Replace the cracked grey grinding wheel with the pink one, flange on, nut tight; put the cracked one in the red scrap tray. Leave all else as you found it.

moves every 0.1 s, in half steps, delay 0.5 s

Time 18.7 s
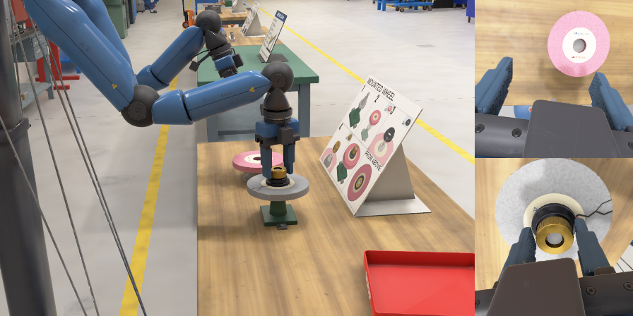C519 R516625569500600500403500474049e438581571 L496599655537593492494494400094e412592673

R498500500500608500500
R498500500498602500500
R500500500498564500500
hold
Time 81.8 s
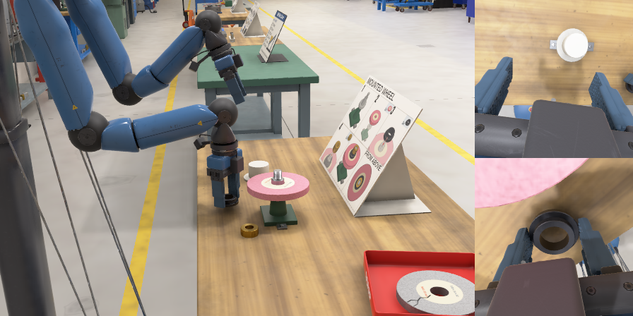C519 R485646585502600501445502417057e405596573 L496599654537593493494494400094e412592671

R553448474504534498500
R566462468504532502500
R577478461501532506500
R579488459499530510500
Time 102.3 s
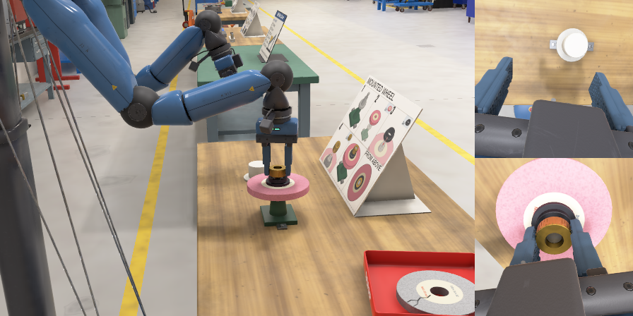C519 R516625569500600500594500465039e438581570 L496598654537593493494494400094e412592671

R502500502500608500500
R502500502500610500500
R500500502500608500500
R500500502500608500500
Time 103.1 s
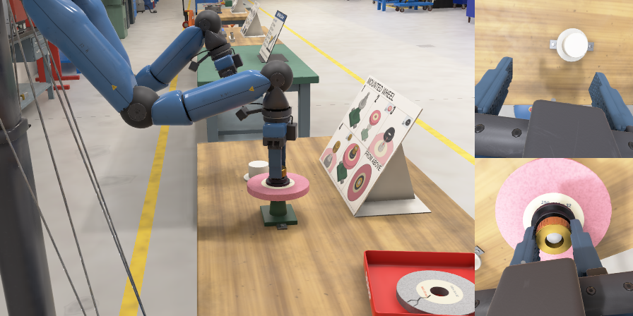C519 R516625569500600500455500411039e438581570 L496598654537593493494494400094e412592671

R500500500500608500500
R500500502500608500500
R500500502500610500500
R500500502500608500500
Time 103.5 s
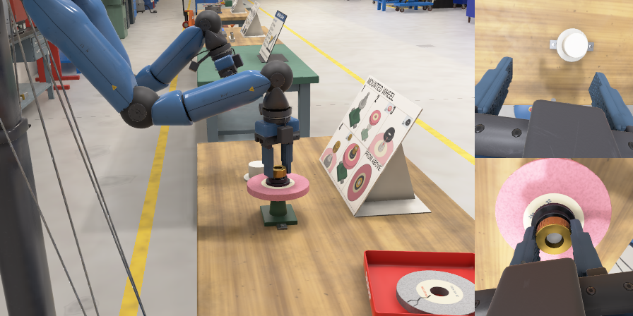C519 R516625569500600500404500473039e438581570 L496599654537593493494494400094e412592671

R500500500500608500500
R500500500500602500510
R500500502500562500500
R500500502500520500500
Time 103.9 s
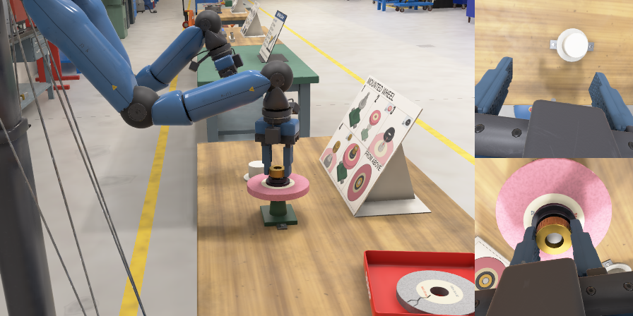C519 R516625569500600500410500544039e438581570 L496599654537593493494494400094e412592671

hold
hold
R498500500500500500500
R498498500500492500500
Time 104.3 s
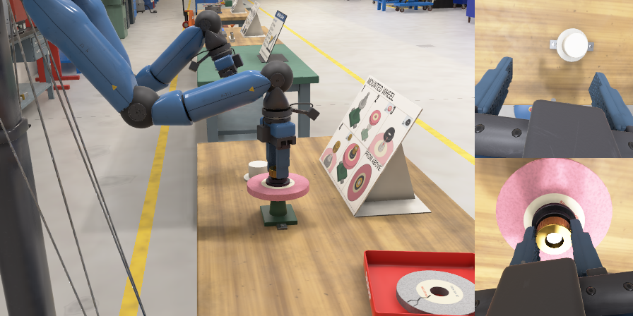C519 R516625569500600500470500596039e438581570 L496599654537593493494494400094e412592671

R500498500500454500500
R500500500500414500500
R500500500500394500500
R500500500500392500500
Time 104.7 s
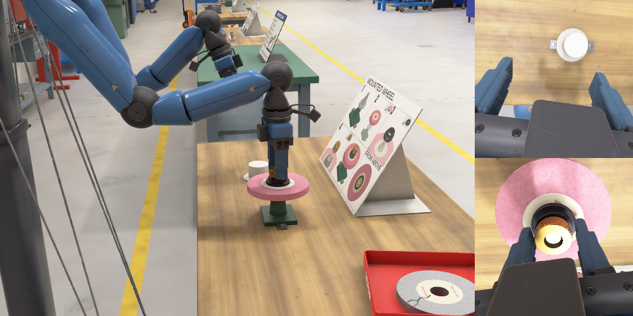C519 R517625569500600500479500598049e438581570 L496599654537593493494494400094e412592671

R500498500500392500500
R500498500500392500500
R500498500502390500500
R498500500502392500500
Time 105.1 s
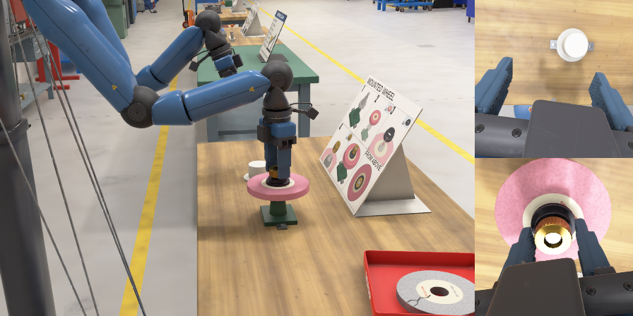C519 R516625569500600500439500579049e438581570 L496599654537593493494494400094e412592671

R498500498500392500500
R500500498500392500500
R500500500500392500500
R500498502500392500500
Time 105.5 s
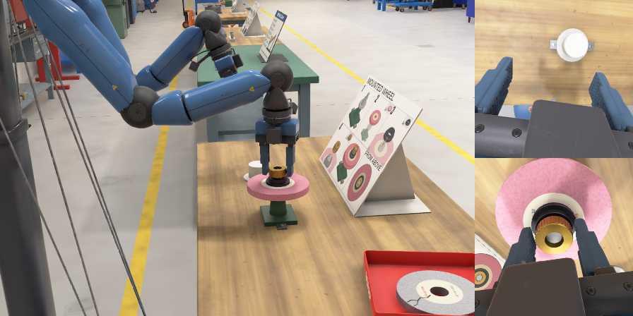C519 R517625569500600500400500508049e438581570 L496599654537593493494494400094e412592671

R500498502500390500500
R500500500500390500500
R500500500500392498500
R500498500500392498500
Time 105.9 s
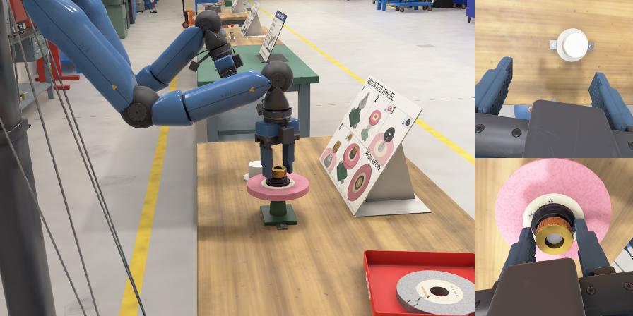C519 R516625569500600501420500439049e438581570 L496599654537593493494494400094e412592671

R498500500500392500500
R498500500500392500500
R500500500500392500500
R500500500500392500500
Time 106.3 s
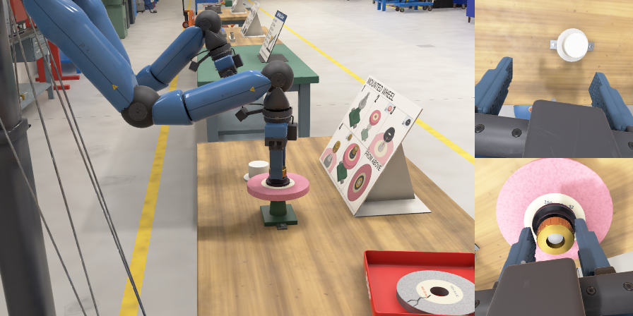C519 R517625569500600500502500400049e438581570 L496599654537593493494494400094e412592671

R500498500500392500500
R500498500500390500500
R500500500500392500500
R498500500500392498500
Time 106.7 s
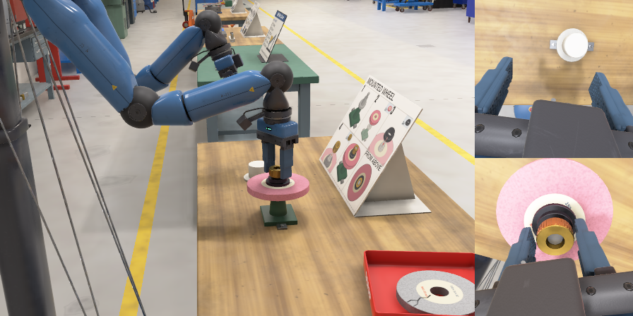C519 R516625569500600500576500434049e438581570 L496599654537593493494494400094e412592671

R498498500500392498500
R500498500500392500500
R500500500500392500500
R500500500500398500500
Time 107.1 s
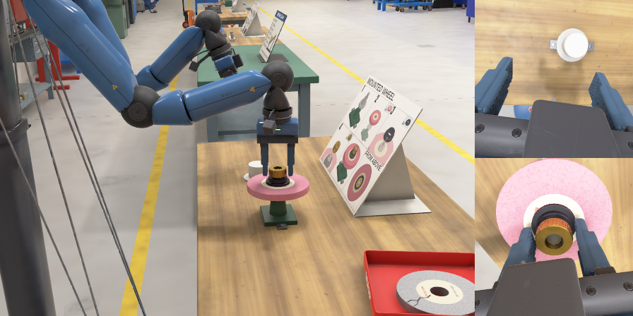C519 R517625569499600500599501512049e438581570 L496599654537593493494494400094e412592671

R500500500500438500500
R500498500500480500500
hold
R500498500500500500460
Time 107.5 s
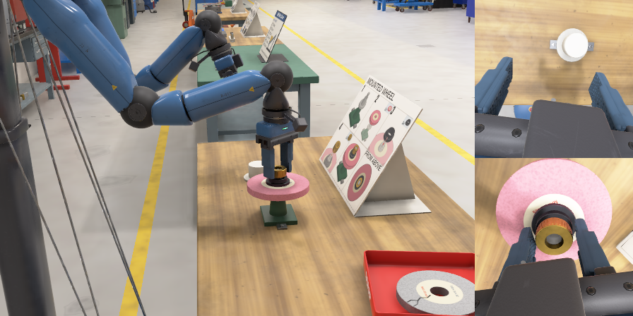C519 R516625569500600500558500582049e438581570 L496599654537593493494494400094e412592671

R500500500500500500460
R498500500500500500460
hold
R500500502500500500460
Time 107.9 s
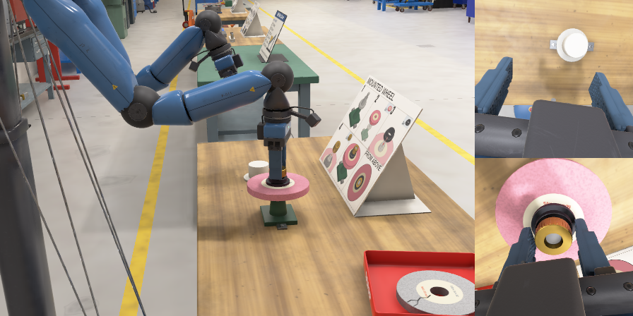C519 R516625569500600500523500597049e438581570 L496599654537593493494494400094e412592671

hold
hold
hold
hold
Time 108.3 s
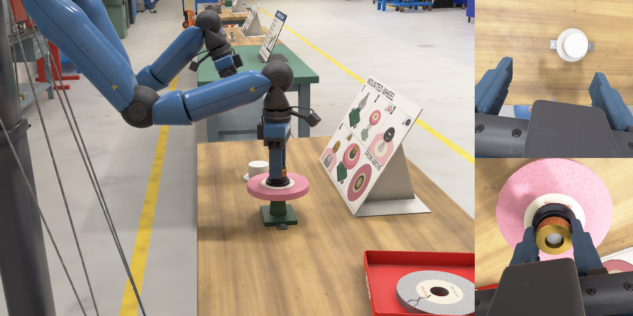C519 R516625569500600500523500597040e438581570 L496599654537593493494494400094e412592671

hold
R500500502500546500500
R500500502500592500500
R500500502500608500500
R500500502500610500500
R500500502500610500500
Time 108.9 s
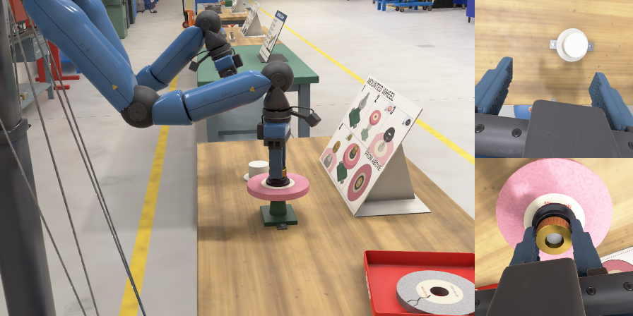C519 R516625569500600500523500597040e438581570 L496599654537593493494494400094e412592671

R500500502500610500500
R500500502500610500500
R500500502500610500500
R500500502500610500500
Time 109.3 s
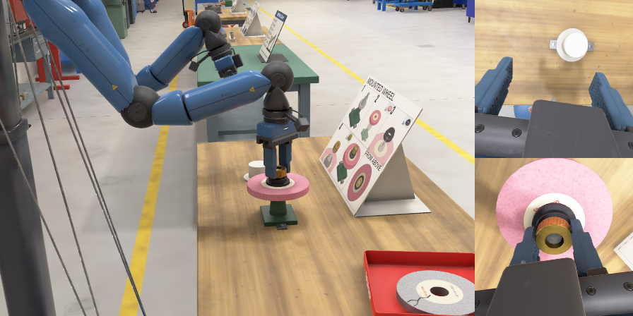C519 R516625569500600500584500555040e438581570 L496599654537593493494494400094e412592671

R500500502500610500500
R500500502500610500500
R500500502500610502500
R500500502500610502500
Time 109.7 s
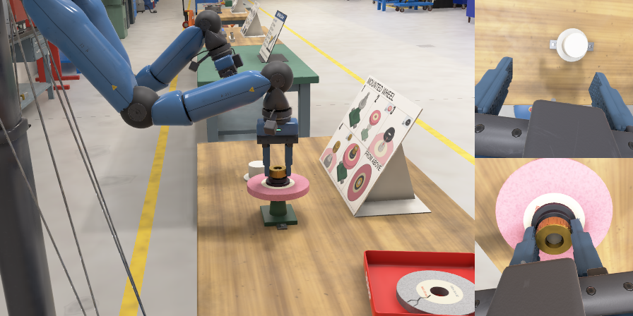C519 R516625569500600500597500475040e438581570 L496598654537593493494494400094e412592671

R500500502500610500500
R500500502500610500500
R500500502500608500500
R500500502500608500500
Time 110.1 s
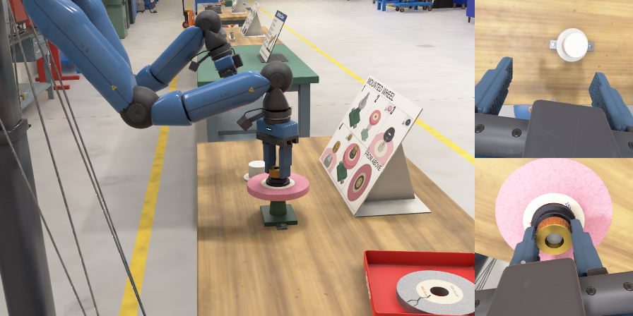C519 R516625569500600500546500411040e438581570 L496598654537593493494494400094e412592671

R500500502500610500500
R500500502500608500500
R500500502500608500500
R500500502500608500500
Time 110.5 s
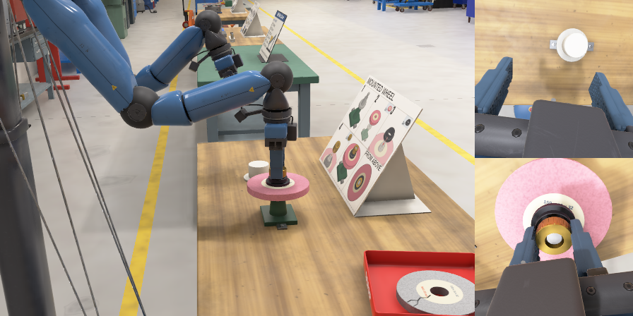C519 R516625569500600500465500406040e438581570 L496599654537593493494494400094e412592671

R500500502500608500500
R500500500500608500500
R500500500500610500500
R500500502500610500500
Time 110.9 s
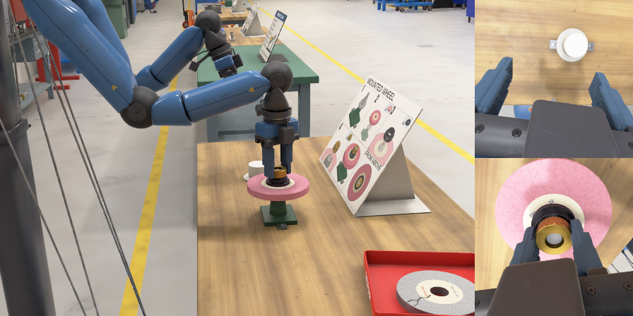C519 R516625569500600500407500463040e438581570 L496599654537593493494494400094e412592671

R500500502500608500500
R500500502500608500500
R500500502500602500510
R500500502502562500509
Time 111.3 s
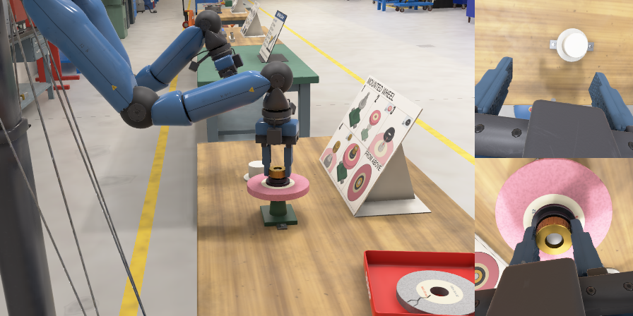C519 R516625569500600500410500544040e438581570 L496599654537593493494494400094e412592671

R500500502502522500500
hold
hold
hold
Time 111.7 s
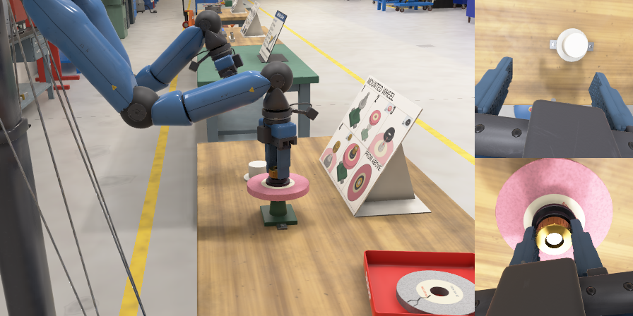C519 R516626569500600500462500592040e438581570 L496599654537593493494494400094e412592671

R498498498500492500500
R498498498500454500500
R500500500500412500500
R500500500500394500500
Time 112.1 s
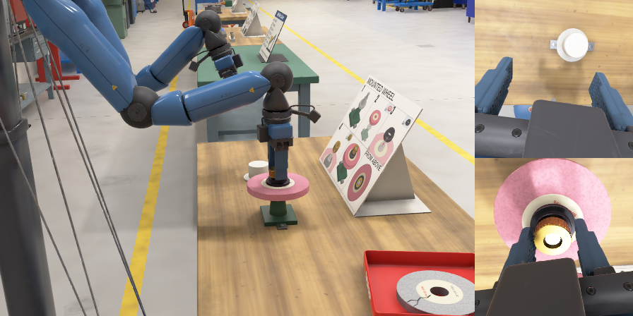C519 R517626570500600501480499598049e438581570 L496599654537593493494494400094e412592671

R500498500500392500500
R500498500500392500500
R500500500500390500500
R500500500500390500500
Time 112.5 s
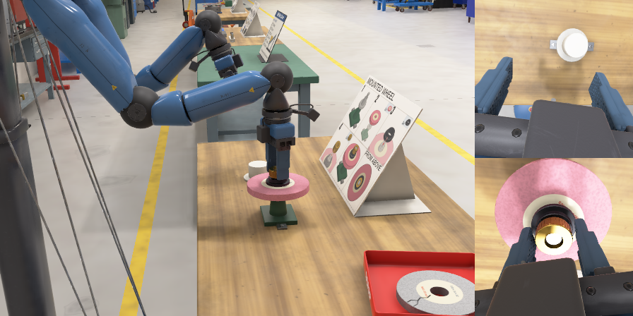C519 R516626569500600501456499590049e438581570 L496599654537593493494494400094e412592671

R500500500500392498500
R498500500500392500500
R498498500500392500500
R500498502502392500500
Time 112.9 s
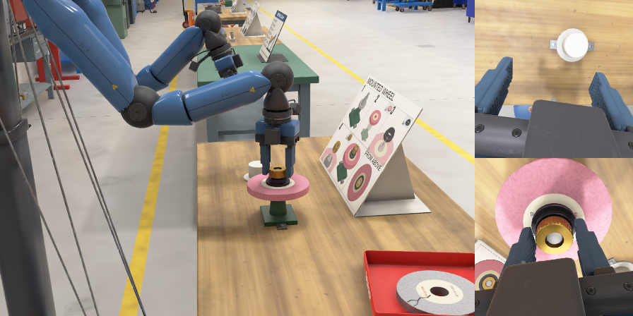C519 R516626569499600500402499518049e438581570 L496599654537593493494494400094e412592671

R500500500500392500500
R500500500500392500500
R500500500500392500500
R500498500500392500500
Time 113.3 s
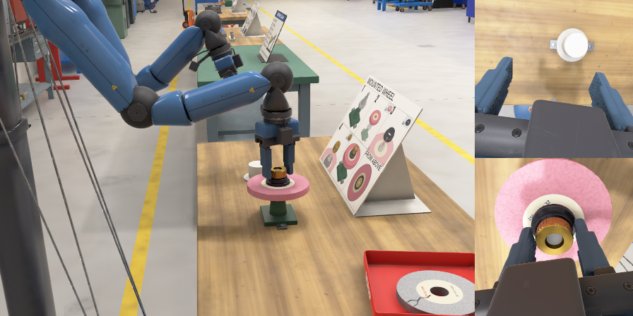C519 R516625569500600500421500439049e438581570 L496599654537593493494494400094e412592671

R498498500500392500500
R498500500500392500500
R500500500500390500500
R500500500500390500500
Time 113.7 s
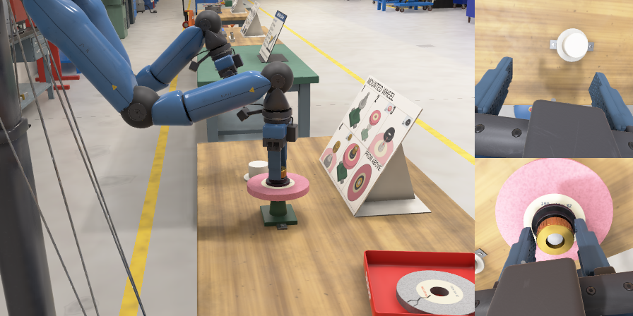C519 R517626569500600500492500400049e438581570 L496599654537593493494494400094e412592671

R500498500500392500500
R500500500500392500500
R500500500500392498500
R500498500502392500500
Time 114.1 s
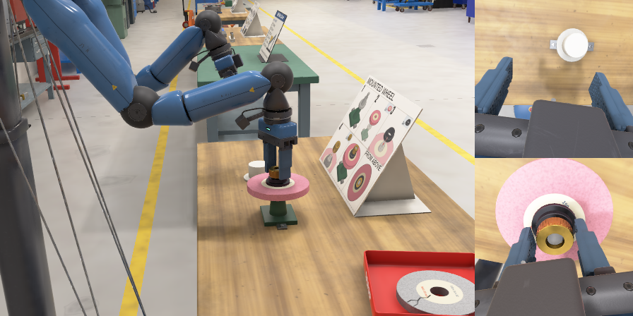C519 R516626569500600500568500427049e438581570 L496599654537593493494494400094e412592671

R498498500500392500500
R500500500500390498500
R500500500500390500500
R500498500500392500500
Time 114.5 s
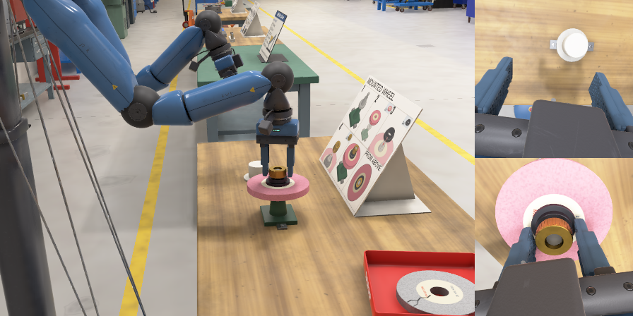C519 R517626569500600500600500491049e438581570 L496599654537593493494494400094e412592671

R498500502500400500500
R498500500500438500500
R500498500500478500500
hold
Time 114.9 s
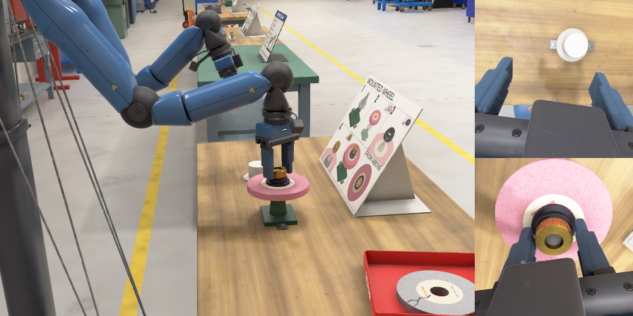C519 R516626569500600500573500568049e438581570 L496599654537593493494494400094e412592671

R500500500500500500460
R500500500500502500460
R500500500500502500460
hold
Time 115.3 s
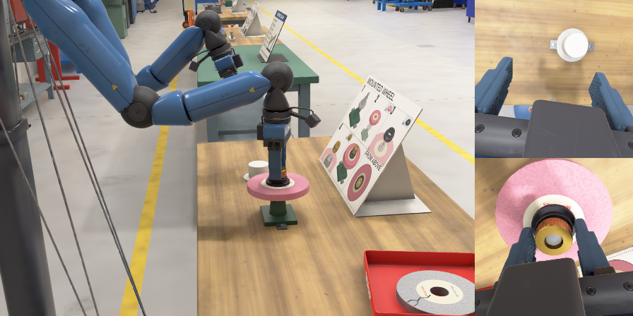C519 R516626569500600500523500597049e438581570 L496599654537593493494494400094e412592671

R500500502500500500460
hold
hold
hold
R500500502500546500500
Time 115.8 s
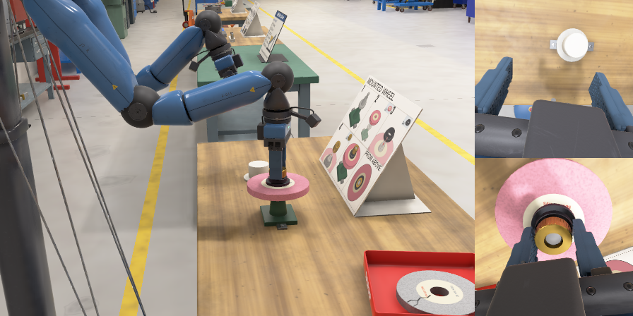C519 R516626569499600500524500597040e438581570 L496599654537593493494494400094e412592671

R500500502500592500500
R500500502500608500500
R500500502500608500500
R500500502500610500500
R500500502500610500500
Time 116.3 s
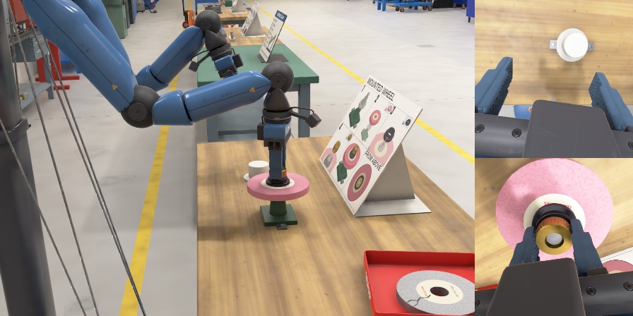C519 R516626569499600500537500593040e438581570 L496599654537593493494494400094e412592671

R500500502500610500500
R500500502500610500500
R500500502500610500500
R500500502500610500500
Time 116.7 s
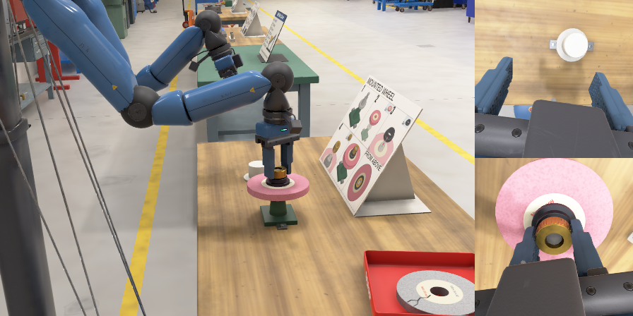C519 R516626569500600500593500536040e438581570 L496598654537593493494494400094e412592671

R500500502500610500500
R500500502500610502500
R500500502500610502500
R500500502500610502500
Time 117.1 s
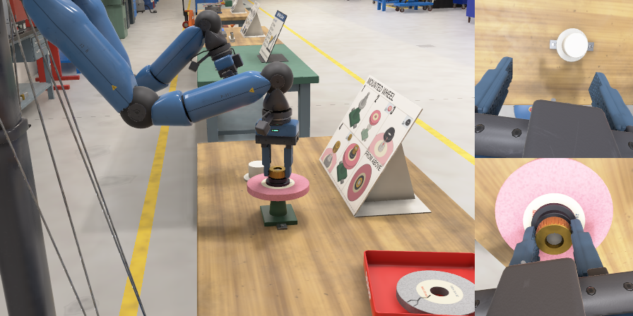C519 R516626569500600501589500455040e438581570 L496598654537593493494494400094e412592671

R500500502500610500500
R500500502500608500500
R500500502500608500500
R500500502500610500500
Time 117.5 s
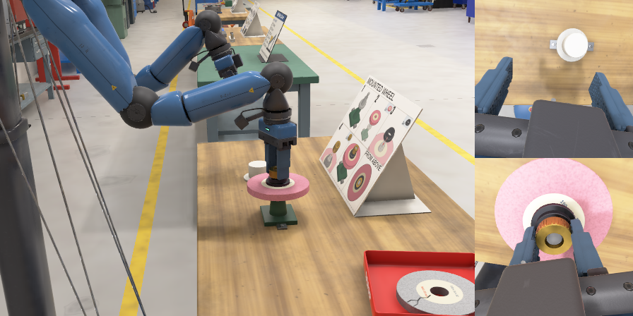C519 R516626569500600500527500404040e438581570 L496598654537593493494494400094e412592671

R500500502500610500500
R500500500500608502500
R500500500500608502500
R500500500500608500500
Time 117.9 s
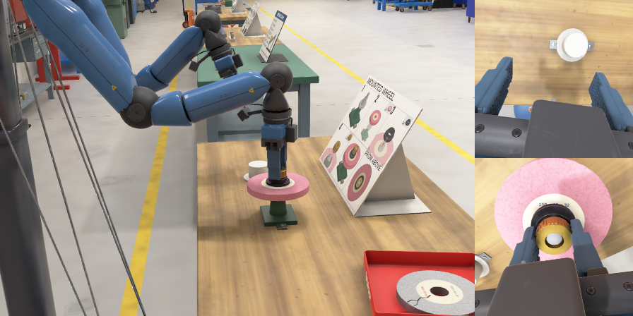C519 R516626569500600500456500410040e438581570 L496599654537593493494494400094e412592671

R500500500500608500500
R500500500500610502500
R500500502500610502500
R500500502500608500500
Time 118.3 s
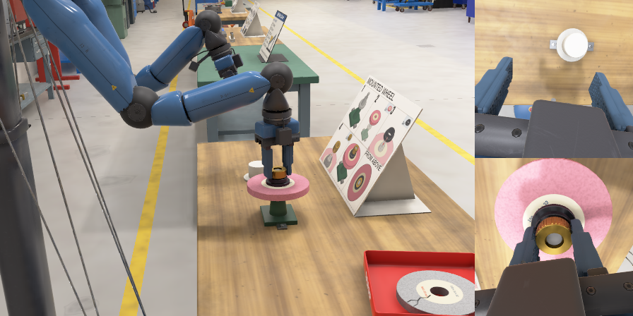C519 R516626569500600500401500483040e438581570 L496598654537593493494494400094e412592671

R500500502500608500500
R500500502500602502510
R500500502500562500509
R500500502500520500500
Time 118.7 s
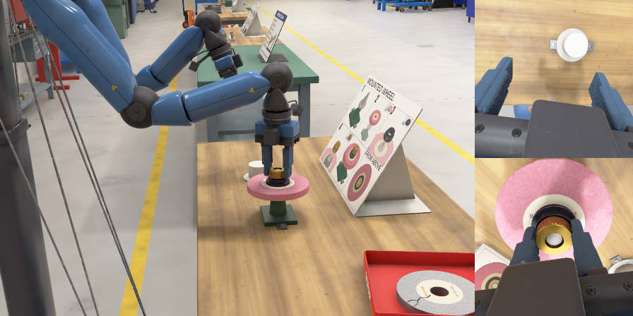C519 R516626569500600500415500553040e438581570 L496599654537593493494494400094e412592671

hold
R500498500500500500500
hold
R498498500500492500500
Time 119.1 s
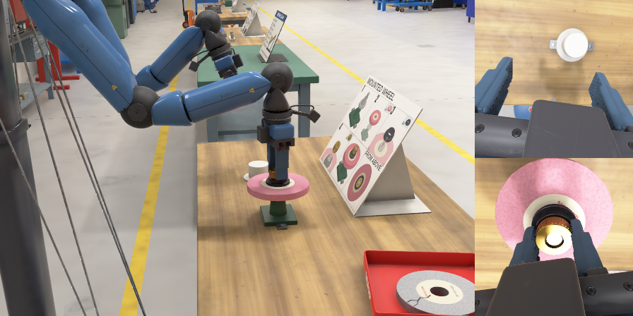C519 R516626569500600500478500598040e438581570 L496599654537593493494494400094e412592671

R498500500500454500500
R500500500500412500500
R500500500502394500500
R500500500502392500500
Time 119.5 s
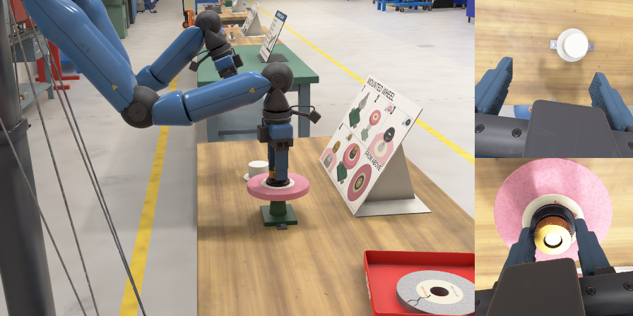C519 R517626569500600500479500598049e438581570 L496599654537593493494494400094e412592671

R500500500500392500500
R500498500500392500500
R500498500500392500500
R498500500500392498500
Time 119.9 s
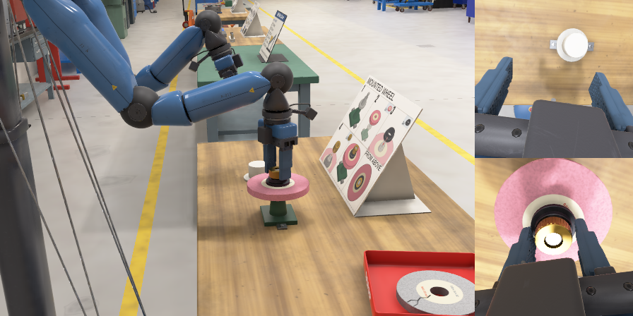C519 R516626569500600500431499572049e438581570 L496599654537593493494494400094e412592671

R498500500500390498500
R500498500500392500500
R500498500500392500500
R500500500500392500500
